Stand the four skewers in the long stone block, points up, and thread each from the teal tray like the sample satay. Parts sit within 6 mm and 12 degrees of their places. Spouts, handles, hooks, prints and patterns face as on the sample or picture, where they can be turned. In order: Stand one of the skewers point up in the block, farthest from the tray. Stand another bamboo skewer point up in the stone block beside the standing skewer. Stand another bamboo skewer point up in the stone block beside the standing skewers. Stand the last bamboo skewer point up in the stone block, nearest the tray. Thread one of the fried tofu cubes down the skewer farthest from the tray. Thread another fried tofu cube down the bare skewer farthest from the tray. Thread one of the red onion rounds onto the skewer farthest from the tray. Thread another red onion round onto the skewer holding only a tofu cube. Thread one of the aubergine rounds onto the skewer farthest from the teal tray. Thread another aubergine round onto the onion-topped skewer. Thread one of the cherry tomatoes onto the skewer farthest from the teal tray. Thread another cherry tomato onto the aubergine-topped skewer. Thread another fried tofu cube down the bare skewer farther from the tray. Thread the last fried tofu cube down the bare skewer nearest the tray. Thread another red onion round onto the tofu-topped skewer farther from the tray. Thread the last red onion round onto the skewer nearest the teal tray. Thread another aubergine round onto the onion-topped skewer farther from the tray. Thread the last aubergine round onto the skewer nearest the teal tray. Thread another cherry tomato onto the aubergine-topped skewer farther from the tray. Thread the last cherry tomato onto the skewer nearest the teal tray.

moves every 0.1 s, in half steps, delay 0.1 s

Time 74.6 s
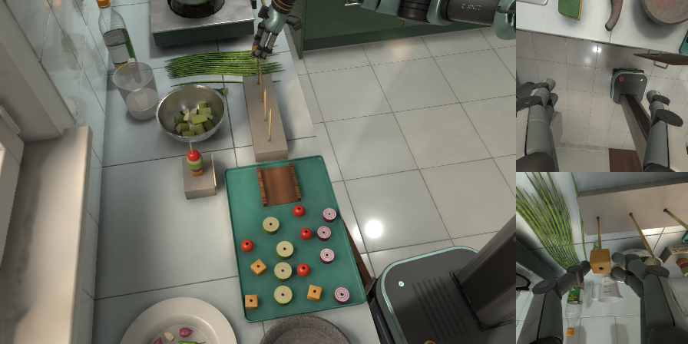C556 R494707500455589496507499400032t500474645i512523647m488524647e598661484 L589685256500600500476500597126t500575645i512426647m488426647e651577246

hold
Ri500502500
R503496499
R503486499t500499500
R503472499
R504466500
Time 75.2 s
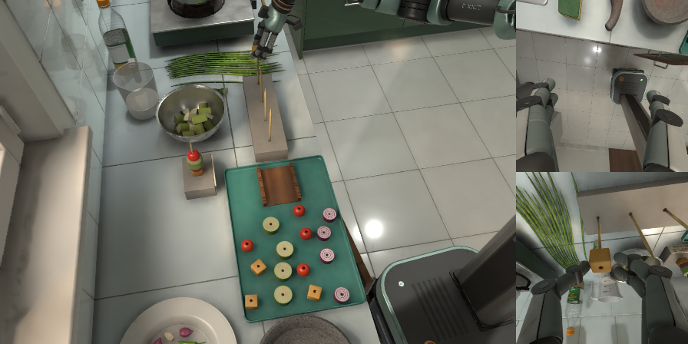C556 R494706500455589496507499400034t500474645i512525647m488525647e598661485 L589685256500600500476500597126t500575645i512426647m488426647e651577246

R504470500
R502480501
hold
hold
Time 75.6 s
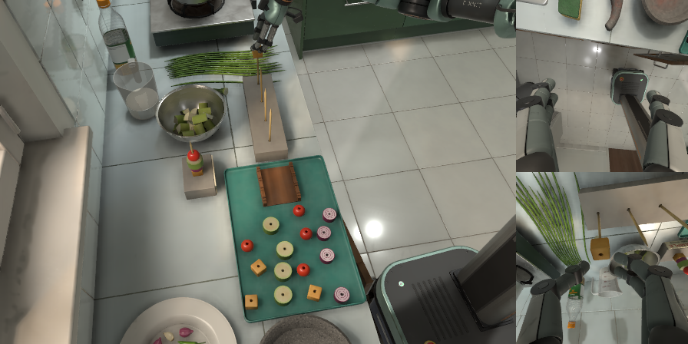C556 R494700500455589496507499400035t500473645i512525647m488526647e597659485 L589685256500600500476500597126t500575645i512426647m488426647e651577246

hold
hold
R504498500498506499500t500508500i500492500m500491500
R503496499496516499500t500512500i500488500m500487500
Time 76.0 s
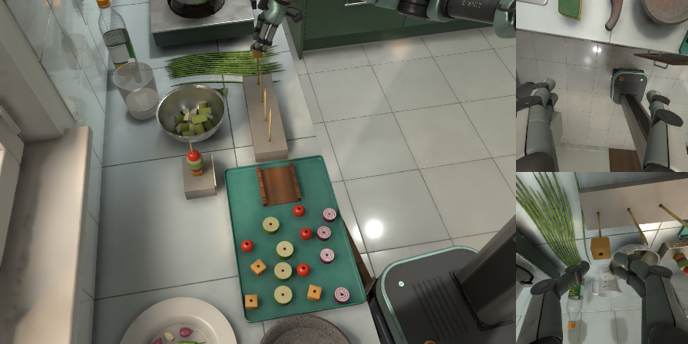C556 R494701500455589496507499400035t500473645i512525647m488525647e597659485 L589685256500600500476500597126t500575645i512426647m488426647e651577246

R503496499494524498500t500512500i500488500m500487500
R503498499494532498500t500502499i500499499m500498499
R502498501494536498500t500505498i500496498m500496498
R502496501493536497500t500501500i500499500m500499500
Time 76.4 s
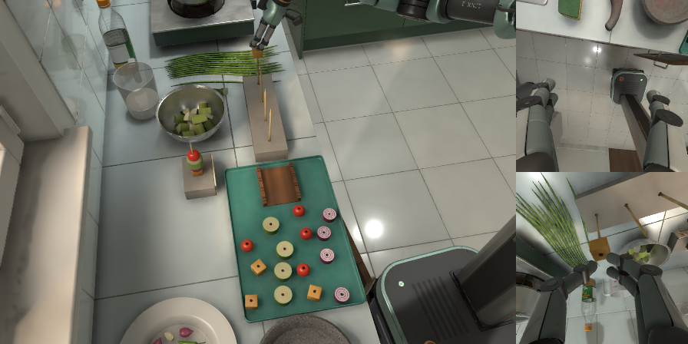C556 R494701501457590502483495402014t500484645i512515646m488514646e597660484 L589685256500600500476500597126t500575645i512426647m488426647e651577246

R501496498493536497500t500504500i500496500m500496500
R501498498492536499500t500506499i500495499m500494499
R502498501492536499500t500507497i500494498m500493498
R502498501492536499500t500499500i500501500m500501500
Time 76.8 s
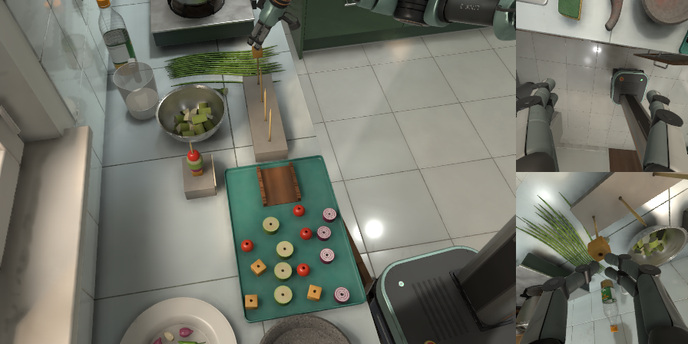C556 R494701501459591507461490409004t500489644i512511645m488510646e595661483 L589685256500600500476500597126t500575645i512426647m488426647e651577246

R503498499494536498500t500500501i500500501m500499500
R502496501494534498500t500498503i500501502m500502502
R502496501494534500500t500499500i500501500m500500501
R502498501494534500500t500499501i500500501m500501501
